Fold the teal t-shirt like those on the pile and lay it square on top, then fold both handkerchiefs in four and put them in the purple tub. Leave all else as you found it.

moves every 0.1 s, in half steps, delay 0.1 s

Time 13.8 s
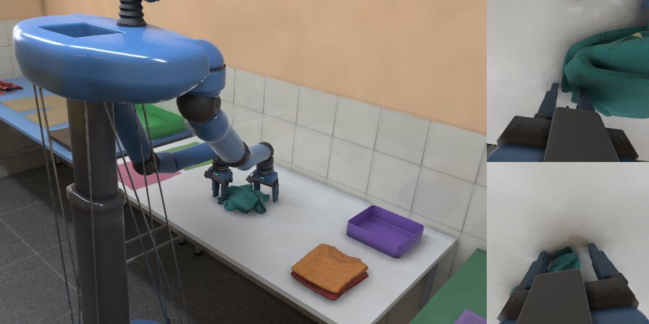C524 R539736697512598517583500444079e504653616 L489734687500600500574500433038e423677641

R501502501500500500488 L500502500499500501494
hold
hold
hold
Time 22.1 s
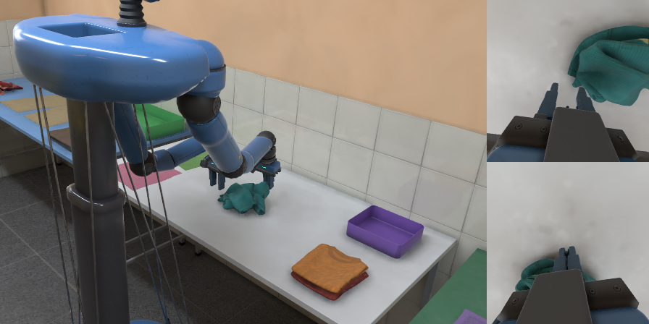C524 R541722694513597520581501441007e502661608 L486723690504600504574500433038e420678640

R522440477513526496500 L492482510504500496503
R524444473514524498500 L491484508504500496500
R524446470514524498500 L493486507504500496503
R527446470513526496500 L494488508504500496500
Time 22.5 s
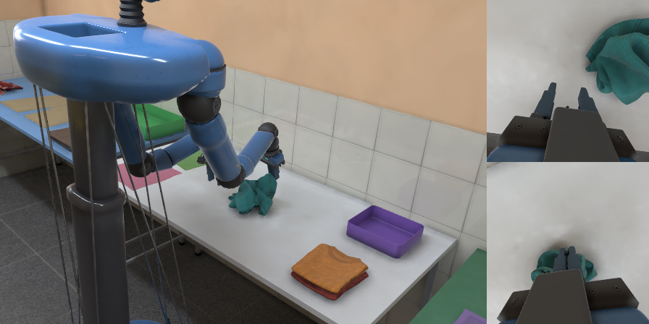C524 R546707688520594527567507426007e501666601 L484718692507599509574500433045e418679640

R529444469513526496500 L494488508504500496500
R527448467514526498500 L494488508504500496500
R526448469516526499500 L494486508504500496504
R526448469517524501500 L493486507504500496500
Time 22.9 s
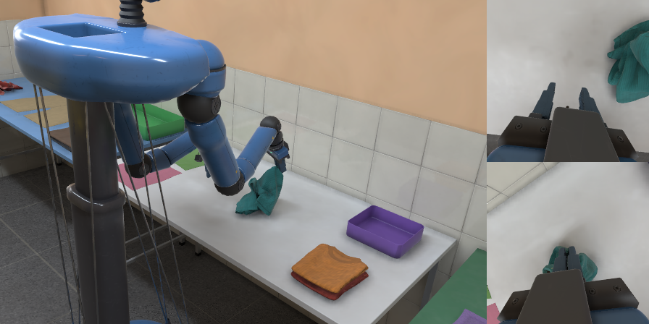C524 R552695681528590533551515415007e501669595 L483715694511599512574500433048e417679639

R527448467520524504500 L491488508503500497500
R526452466518524505500 L491488508503500497500
R527452465518524505500 L494488508503500497504
R529452466520524504500 L494488508503500497500
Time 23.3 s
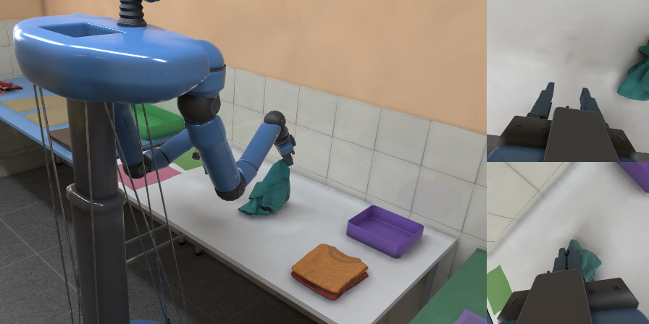C524 R558684674533586539534528410007e502671591 L481712696513598515574500433052e415680638

R529452463520526504500 L493488507503500497500
R530454462518526505500 L493490507503500497500
R529456463518524505500 L493490507503500497503
R526462466517520504500 L494492505503500497500
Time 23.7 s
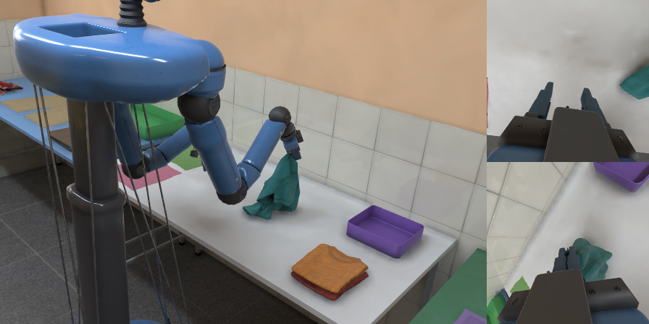C524 R564674666538581545516542411007e504672587 L480710698515597517574500433056e414680638

R521468470513516502500 L496494504
R515476478510512502500 L497496506501500499500
R512484486507510502500 L498496504
R507492493 L499498501501500499500
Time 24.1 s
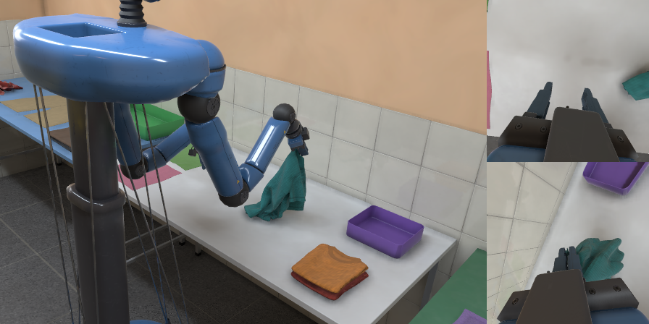C524 R569667660542577548504551414007e505673584 L479709699517597518574500433059e413680638

hold
hold
hold
hold
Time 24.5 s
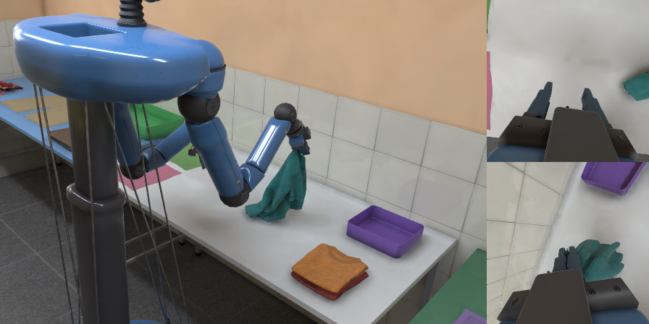C524 R570665659543576548501553415007e506673584 L478708699517597519574500433059e413680637

hold
R499498499
hold
hold
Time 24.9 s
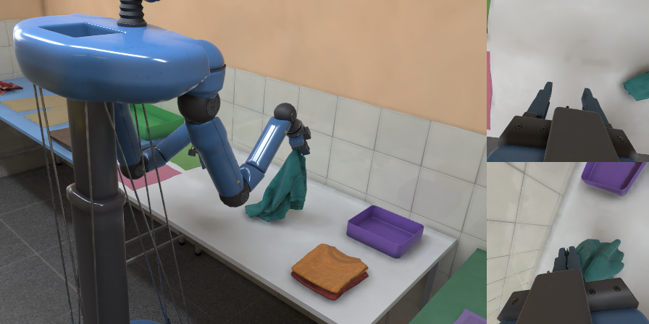C524 R570665659543576548501553415007e506673584 L478708699517597519574500433059e413680637

hold
hold
hold
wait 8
R500496500 L500496500
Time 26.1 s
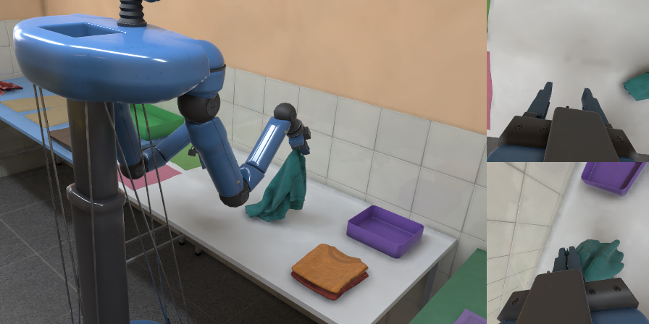C524 R570665659543576548501553415007e506673584 L478708699517597519574500433059e413680637

R500486500e500486500 L500486500e500486500
R499470499e499470499 L500470500e500470500
R499456499e500460500 L499456499e500460500
R499448499e504456504 L499448499e503458503
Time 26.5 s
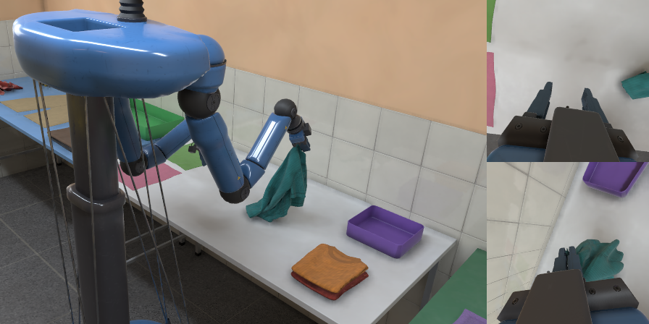C524 R570661659543576548501553415007e506670584 L479704699517597519574500433059e413677638

R500450500e504456504 L500450500e503458503
R500458500e500458500 L500458500e501458501
R500460500e499460499 L500462500e499460499
R500460500e499460499 L499462499e500460500
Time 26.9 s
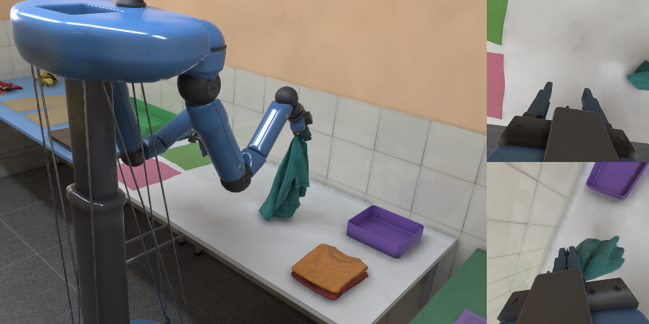C524 R570650659543576548501553415007e506660585 L479693699517597519574500433059e413667638

R499458499e500460500 L499458499e500460500
R499460499e500460500 L499460499e500460500
R500468500e496464496 L500468500e499460499
R500484500e495476494 L500484500e497472497
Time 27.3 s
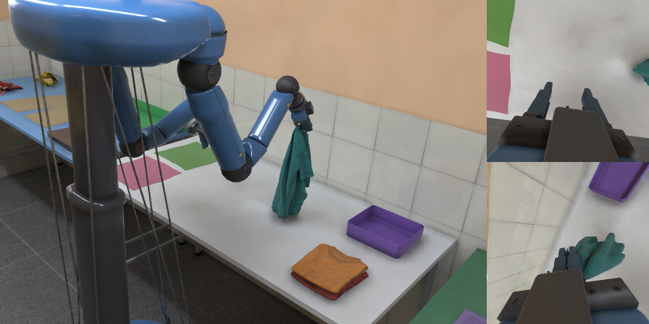C524 R570641658543576548501553415007e506651585 L478684699517597519574500433059e413659638

hold
hold
hold
hold
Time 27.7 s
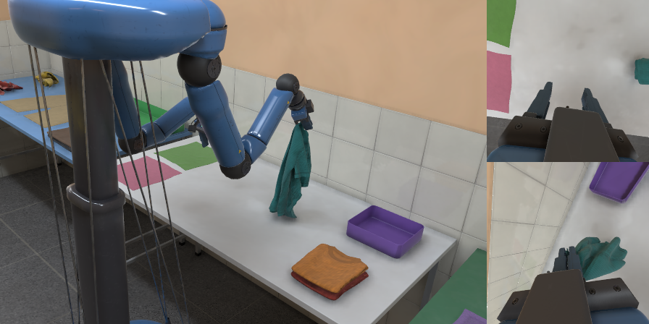C524 R570641658543576548501553415007e506648584 L478684699517597519574500433059e413655637

hold
hold
hold
hold
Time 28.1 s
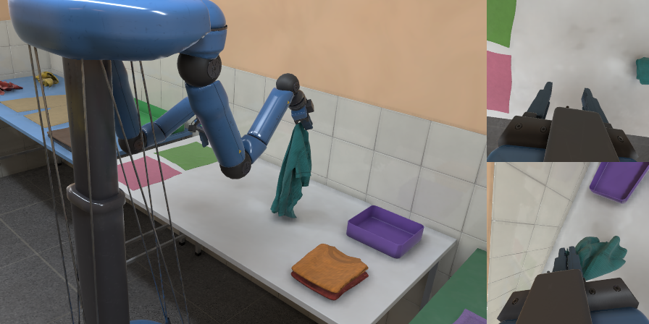C524 R570640658543576548501553415007e506648584 L478683699517597519574500433059e413655637

hold
R497498503500498500500 L501500501499504499500
R491498505500494500500 L501500501499508496503
R488498508500488500500 L501498504497510494500
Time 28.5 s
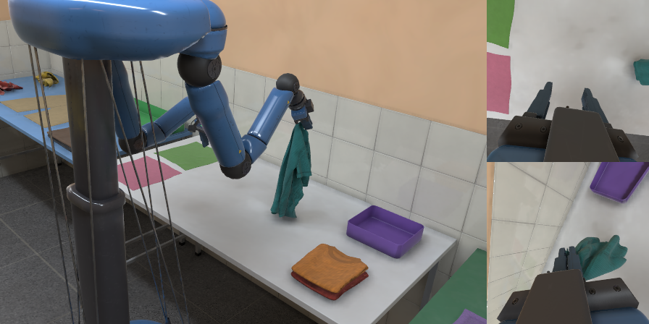C524 R570640659543576549502553415007e506648584 L479684699519597518573499431059e413655638

R485498511500484500500 L501498504496514493500
R481498515500480500500 L503498506496520490500
R477500516501476501500 L504498507496522487500
R477498516501474501500 L505496506496524487500
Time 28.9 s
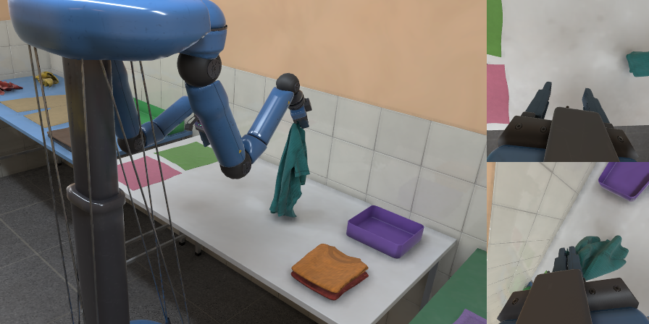C524 R566640662536576554514553416007e506648584 L479683700527595513563492423062e412655638

R478498514500474500500 L505496506495524488500
R478498514500474500500 L505496506495524488500
R477498516500474500500 L505496506495524486504
R477498516500474500500 L504496504495524486500
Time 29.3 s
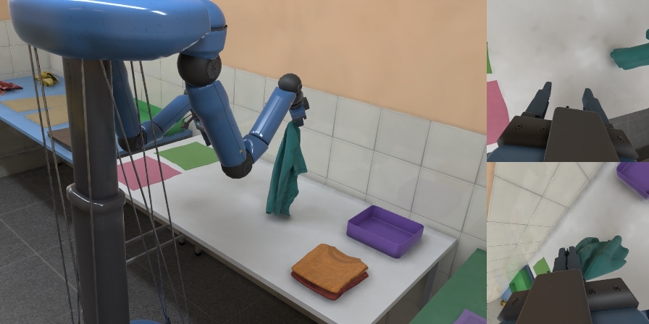C524 R562640665526576559528553420007e507648584 L480683702536593505549485414062e412655640

R475500514500474500500 L504496504495524488505
R475500514500474500500 L506496503495524488500
R477498513500476500500 L506494503494524487506
R477498513500476500500 L504496502494522487500
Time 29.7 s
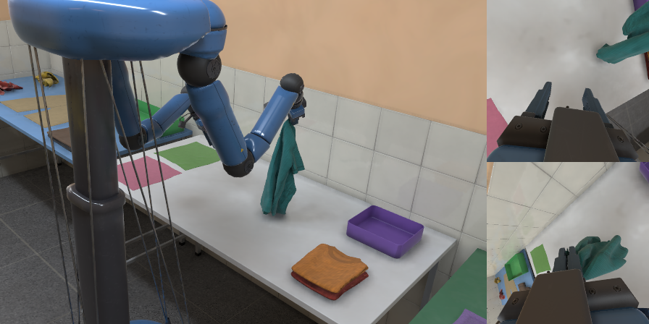C524 R556640669512576564545553428007e508647585 L482682703546588492528477407062e412654644

R477500513500474500500 L506494503496522487507
R477500513501474501500 L507494502496524487500
R477498513501474501500 L506494500495524486500
R477498513501474501500 L506494503498518483500
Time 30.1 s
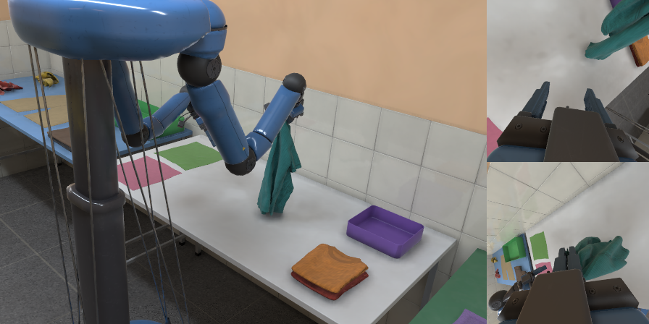C524 R551640671499576565558553438007e509646587 L483681703552583479508471405069e413653648

R477498513501476501500 L507494505500514479500
R477498513501476501500 L508492503503512476500
R475498511504476502500 L507492502503510476500
R477498510504476502500 L508492500501510475500
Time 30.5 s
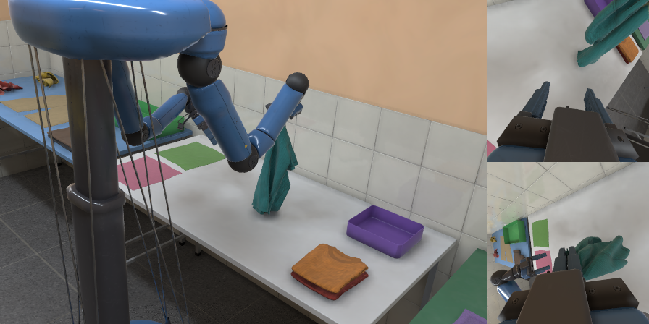C524 R546640675486575565568554451007e511644589 L485679704563573474493472404069e412652650

R477498510504478502500 L510490502503508473500
R478500512504478502500 L510490502503508473500
R478500512504476502500 L508490500504510475500
R477498510503476503500 L510490502504510475500
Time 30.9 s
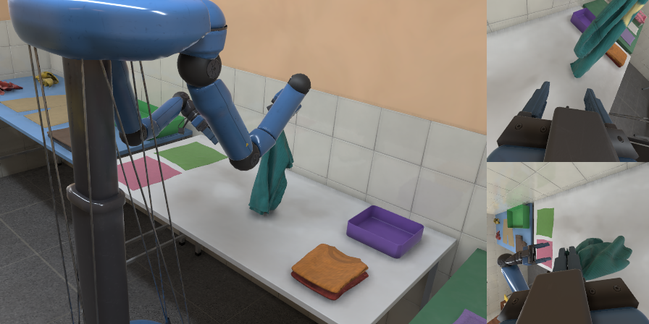C524 R541640677474573564575557466007e512643590 L487677704574560470480476405069e410653650

R477500510503476503500 L511490501501510475500
R477500510504476502500 L510488499501508475500
R475500509504476502500 L508488500503508473500
R477500507504478502500 L509490498504510475500
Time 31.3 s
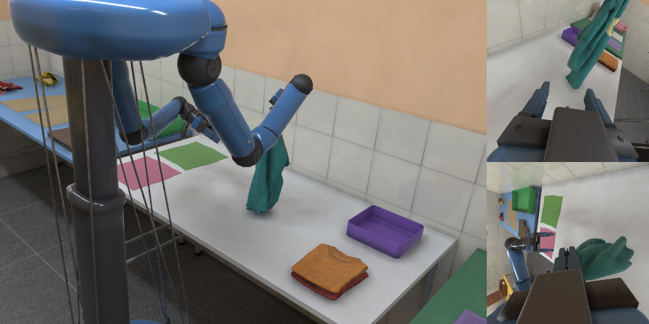C524 R535640679461571559579559482007e514641593 L489675705582545465470483406069e410652651

R478500509504478502500 L509488498504510475500
R478500509504476502500 L510486499501510475500
R477500507503476503500 L510488499501510475500
R481500506503480503500 L509490498503508479500
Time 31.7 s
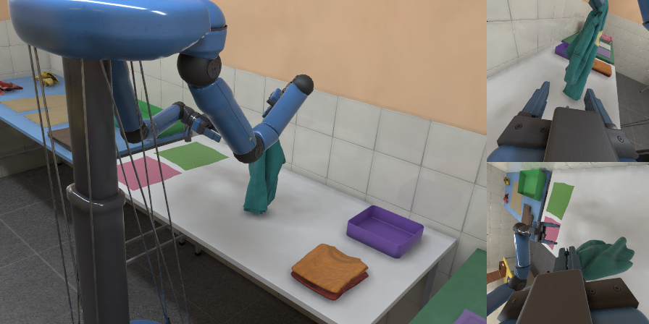C524 R531640681452569555580560496007e515639596 L491673704586531460461491408069e410652654

R486498505503484500500 L506492497502506482500
R489498502503488500500 L504492499501504486500
R490500501501492501500 L503494497502504490500
hold
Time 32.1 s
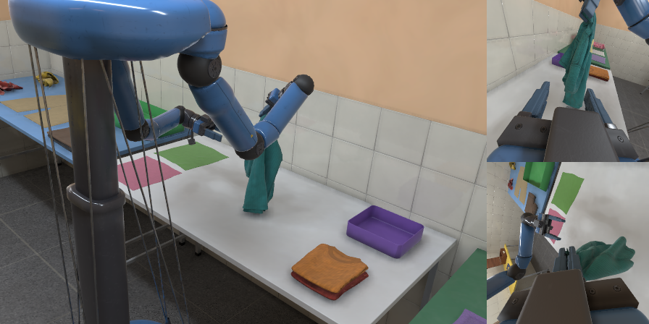C524 R528640682444567549579561507007e515637598 L493671704588519456456498410069e411651656

R499498501500498500500
R500498500
hold
hold
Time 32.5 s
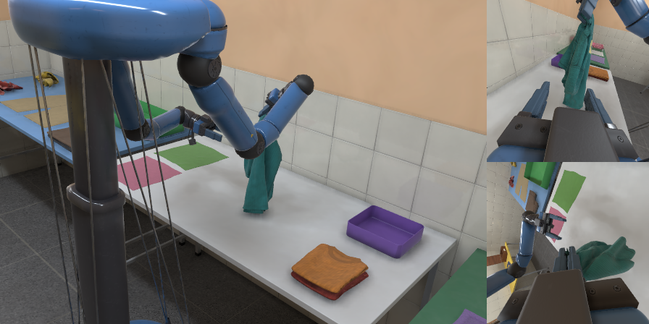C524 R527641683443567548579561509007e516637599 L493671704588518455455500411069e412650657

hold
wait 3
L509496495500502500500
L519492488500504500496
L531492480499506499500
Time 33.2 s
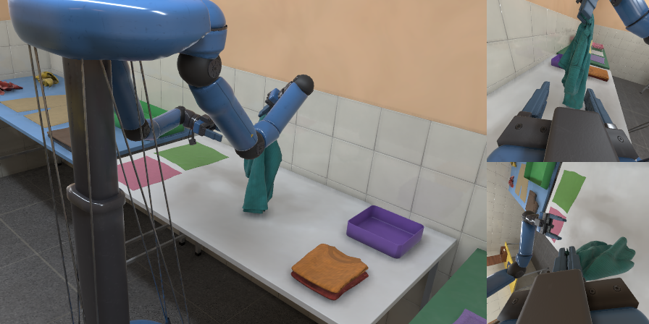C524 R527641683443567548579561509007e516637598 L494671704587518455454500411069e412650657

L538492474499508499493
L541492471500510500500
L542492472500510500500
L541496471500510500500
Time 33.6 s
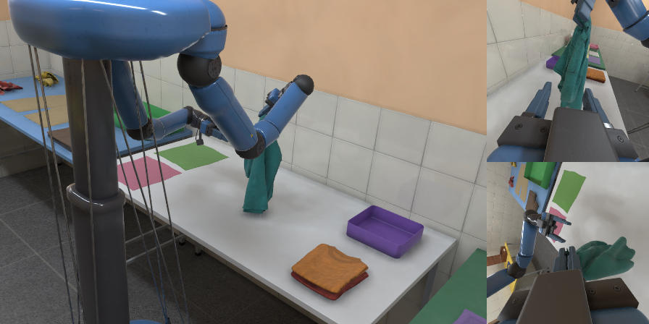C524 R527641683443567548579561509007e516637598 L502669698585517450449500414062e416649657

L540498469500510500495
L538498471500508500500
L540500469500506500500
L540502469
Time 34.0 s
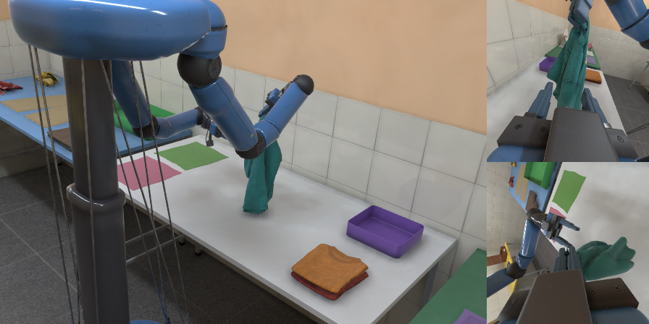C524 R527641683443567548579561509007e516637598 L511668692581517443443500418057e420648658

L538506471
L534508475
L528506480
L519504485
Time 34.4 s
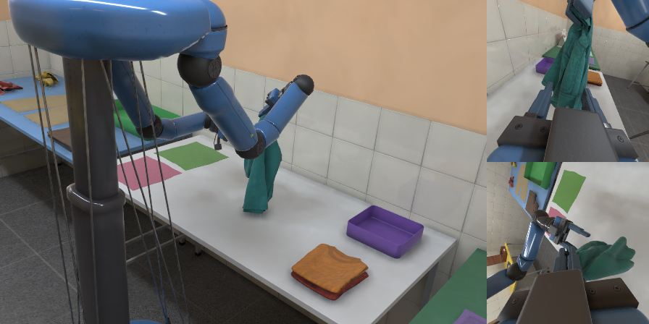C524 R527641683443567548579561509007e516637598 L518670686580517442442500419057e424647657

L512504489
L506502495
L501500499
hold
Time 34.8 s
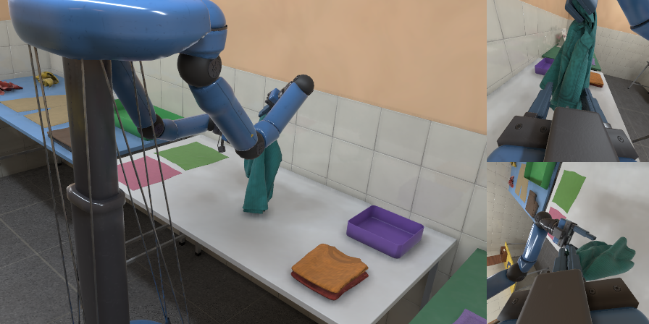C524 R527641683443567548579561509007e516637598 L523671683580517442442500419057e425647656

hold
L500500500500500500480
hold
hold
L499498499
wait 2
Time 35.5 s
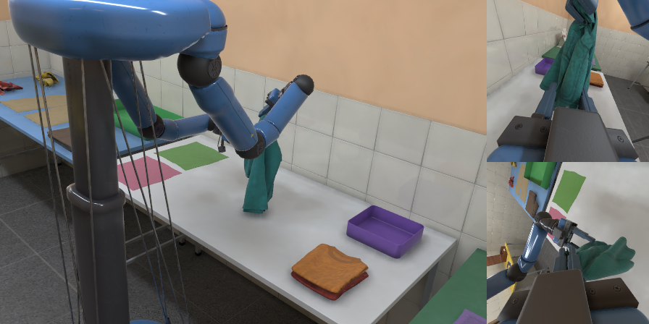C524 R527641683443567548579561509007e516637598 L523671683580517443442500419037e425647656

hold
hold
L500500500500500500490
L500500500500500500482
hold
